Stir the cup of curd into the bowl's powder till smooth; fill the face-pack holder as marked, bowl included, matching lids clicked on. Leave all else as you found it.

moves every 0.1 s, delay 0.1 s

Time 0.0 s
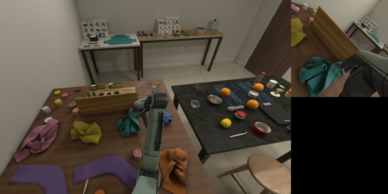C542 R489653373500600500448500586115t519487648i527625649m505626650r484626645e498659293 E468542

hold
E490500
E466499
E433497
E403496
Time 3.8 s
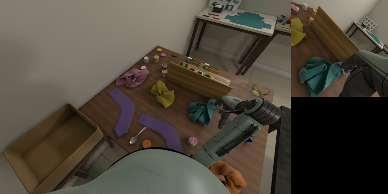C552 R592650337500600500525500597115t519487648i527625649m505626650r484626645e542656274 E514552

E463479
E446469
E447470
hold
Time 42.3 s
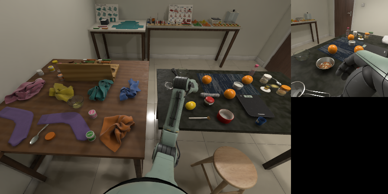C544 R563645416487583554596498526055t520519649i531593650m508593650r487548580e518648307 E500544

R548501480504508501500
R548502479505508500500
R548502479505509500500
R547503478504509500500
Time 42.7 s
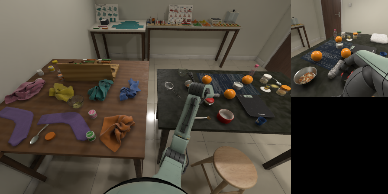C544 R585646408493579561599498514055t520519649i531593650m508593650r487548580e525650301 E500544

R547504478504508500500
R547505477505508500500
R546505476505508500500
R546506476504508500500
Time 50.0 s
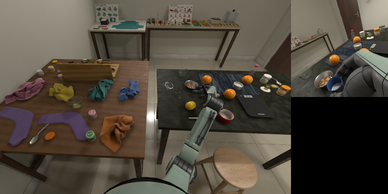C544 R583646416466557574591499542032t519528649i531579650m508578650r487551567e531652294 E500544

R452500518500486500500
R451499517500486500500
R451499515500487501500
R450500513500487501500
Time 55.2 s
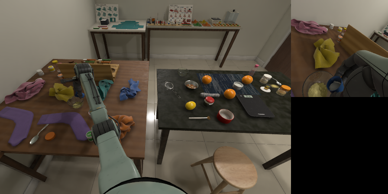C544 R386647409482598489448500585031t520528649i531579650m508578650r487551567e454623321 E500544

R497501498505499491500
R497502498505499491500
R498501498505500492500
R498501499505500493500
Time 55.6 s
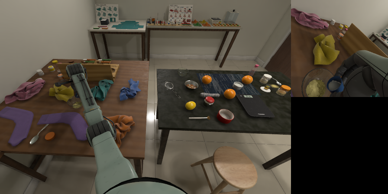C544 R386648409495600496447500585031t520528649i531579650m508578650r487551567e450622320 E500544

R499501499505500493500
R498501499505500493500
R498501499504500493500
R498500498504500492500
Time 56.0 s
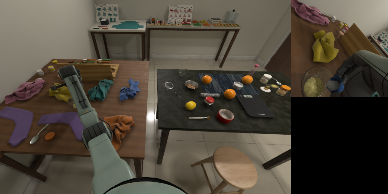C544 R385648409506600504448500585031t520528649i531579650m508578650r487551567e447623317 E500544

R498499498505500492500
R498499499505500493500
R498500499504500493500
R499500499504500493500
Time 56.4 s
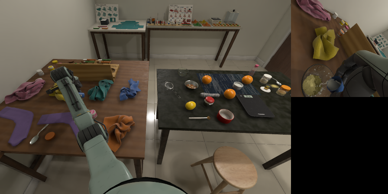C544 R385648408517598510448500585031t520528649i531579650m508578650r487551567e443622315 E500544

R498500499505500493500
R497500498505500493500
R498500498505500492500
R498500499505500492500
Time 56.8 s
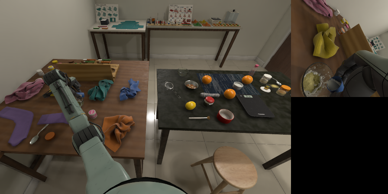C544 R385648408528595517448500585031t520528649i531579650m508578650r487551567e440622313 E500544

R498500499504500493500
R498499498504500493500
R498499498505500493500
R498500498505500493500
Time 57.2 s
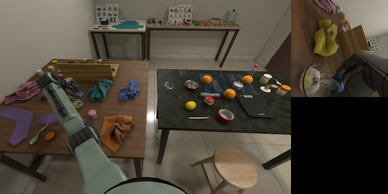C544 R384648408538589523448500585031t520528649i531579650m508578650r487551567e436621310 E500544

R498500499504500493500
R497499499504500492500
R498499499505500492500
R498500498505500493500
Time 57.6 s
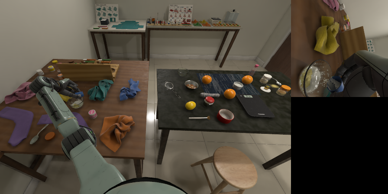C544 R383647408548583529448500585031t520528649i531579650m508578650r487551567e433620308 E500544

R498501498504500493500
R498500498505500492500
R498500498506500492500
R497500498506500491500
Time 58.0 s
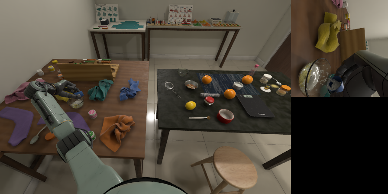C544 R383647407557574535448500585031t520528649i531579650m508578650r487551567e430620306 E500544

R497500498505500491500
R498500499503500495500
hold
R500499500
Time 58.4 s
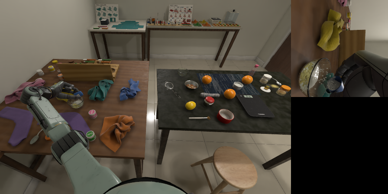C544 R382647407564566539448500585031t520528649i531579650m508578650r487551567e428618304 E500544

hold
hold
hold
hold
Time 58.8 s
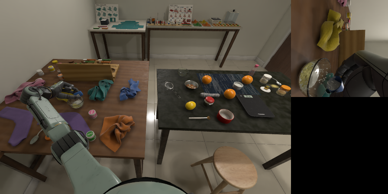C544 R382647407564566539448500585031t520528649i531579650m508578650r487551567e427618304 E500544

hold
hold
hold
hold
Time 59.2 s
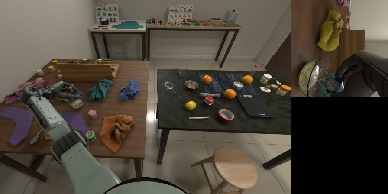C544 R382647407564566539448500585031t520528649i531579650m508578650r487551567e427618304 E500544

hold
hold
hold
hold
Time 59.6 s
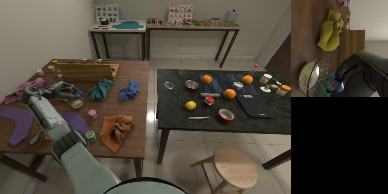C544 R382647407564566539448500585031t520528649i531579650m508578650r487551567e427618304 E500544

R501500500498500503500
R503500501496500506500
R504500502494500510500
R504500503492500513500
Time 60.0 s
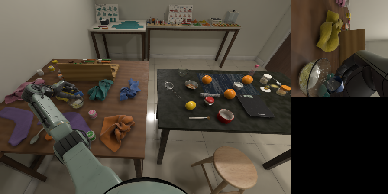C544 R383647407560571537448500585031t520528649i532579650m508578650r487551567e429619304 E500544

R505499503490500515500
R505499503490500516500
R506500503490500516500
R506500503490500516500
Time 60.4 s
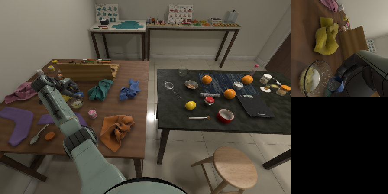C544 R384648408541588525448500585031t520528649i532579650m508578650r487551567e434621309 E500544

R505499503490500516500t502515496
R504499503490500516500
R504499503490500516500
R505499503490500516500
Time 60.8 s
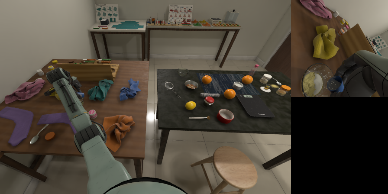C544 R385648408518598511448500585031t520528649i532579650m508578650r487551567e441622314 E500544

R505497503490500516500
R505495503490500516500
R505493503490500516500
R505493503490500516500
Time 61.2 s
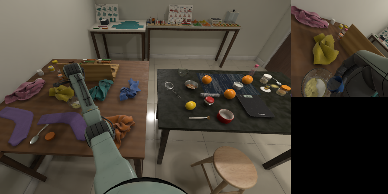C544 R386646409494600496447500585031t520528649i532579650m508578650r487551567e449622319 E500544

R505494503490501516500
R504495502490501516500
R504496502490500516500
R504497502490500516500
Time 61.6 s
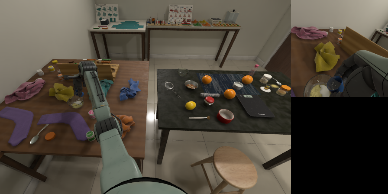C544 R386644409470593481448500585031t520528649i532579650m508578650r487551567e457622323 E500544

R503498502490500516500
R503499502490500516500
R503498502491500516500
R503498501491500516500
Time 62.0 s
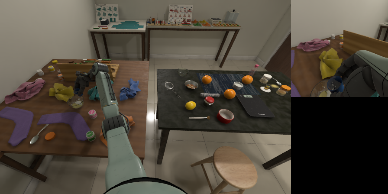C544 R387642410448579468448500585031t520528649i532579650m508578650r487551567e464622326 E500544

R503499501491500515500
R504499501491501514500
R510496500493502511500
R518492499496504507500
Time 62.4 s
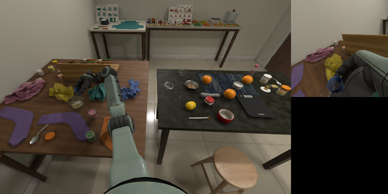C544 R388640410432561459448500586031t520528649i532579650m508578650r487551567e469623328 E500544

R530487499498506503500
R541485499499508501500
R548485501500510500500
R551487503500511500500
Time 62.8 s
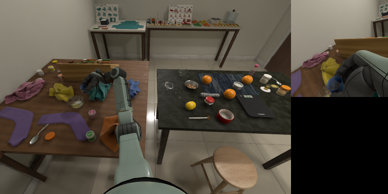C544 R403634410425557466458500591031t520528649i532579650m508578650r487551567e477631324 E500544

R552489506500511500500
R552491508500512500500
R553492509500513499500
R553494510499513499500
